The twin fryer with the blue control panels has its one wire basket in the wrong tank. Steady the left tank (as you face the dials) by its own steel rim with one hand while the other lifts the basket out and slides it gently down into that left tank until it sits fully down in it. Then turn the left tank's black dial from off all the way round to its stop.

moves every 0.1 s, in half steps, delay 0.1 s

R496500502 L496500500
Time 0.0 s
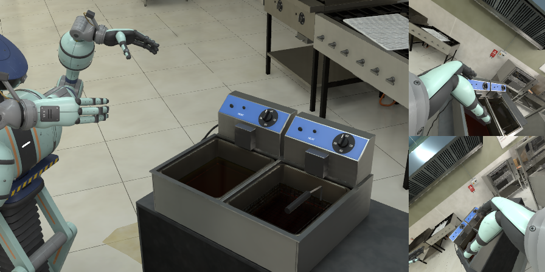C528 R424640558524534591597496476096t515488623i521606624m504606625r487607622e365699490 L445665707565542437429502429096t515512623i521394624m504394625r487393622e365717753

R500508508498498498500t500503501i500497501m500496500r500496500 L508504494506504502500t500497501i500503501m500504500r500504500
R507522520494496494500t500505501i500495501m500495500r500495500 L525512479514510503500t500493501i500507501m500507500r500507500
R518540533489494488500m500495500r500495500 L550524460526518507500t500490501i500510501m500510500r500510500
R524554543485494485500t500504501i500495500m500495500r500496500 L573534444536524508500t500489500i500511500m500511500r500511500
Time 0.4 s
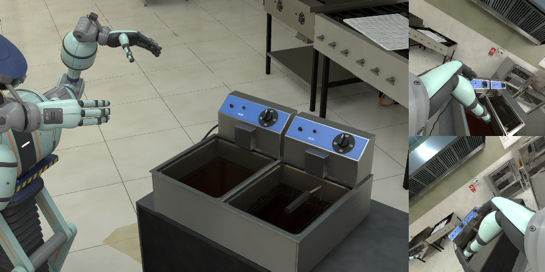C528 R426645562523537590597491479094t515492624i521601625m504602625r488602622e366702491 L450668702559550437424508435089t515505624i521402626m504400625r487400622e368714754

R531570555481492481500t500505501i500497501m500499500r500497500 L589542430543530510500t500489500i500510500m500511500r500511500e591434518
R535578562479490479500t500515502i500492501m500496500 L594548423544532508500t500489500i500510500m500511500r500511500e607428509
R535584564479488479500t500502500i500499500m500499500 L596548421542534506500t500489500i500510500m500511500r500511500e618430498
R533584564479488479500t500507501i500495500m500496500 L594550421540534504500t500489500i500511500m500511500r500511500e622434488
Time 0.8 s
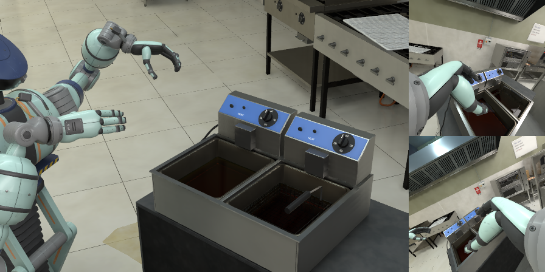C528 R434662573523546586596475488079t515502626i521594626m504598625r488599622e371713496 L469678686541572445411520459063t515492624i521415626m504414625r488414622e385702756

R533582566479488477500t500493499i500504499m500501500 L592548419538534502500t500489500i500511500m500511500r500511500e627444474
R535584566479488477500t500495499m500501500 L594550419536532500500t500494500i500503500m500501500r500505500e632452466
R535584564479490477500m500501500 L596550421532530496500t501480497i500511499m500505499r500504500e630462454
R535582564479490479500 L594550421530530495500t500501500i500502500m500502500
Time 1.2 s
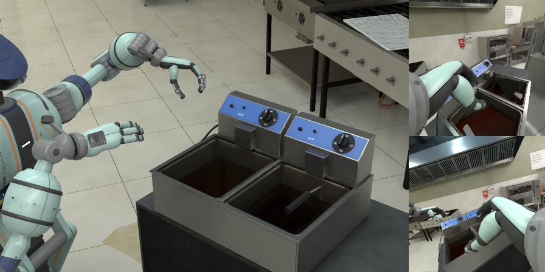C528 R441678585524555580592460500086t515497625i521597625m504598625r488599622e374722501 L487688671530585456405525485045t515483624i521423626m504422625r488423622e402694753

R533582564479490479500 L592550419530530493500t500501500i500502500m500504500r500502500
R533584566479488477500 L592552419530528491500
R533584564477488477500 L592552419529524487500
R533586566477490477500 L594552417527524485500e606496413
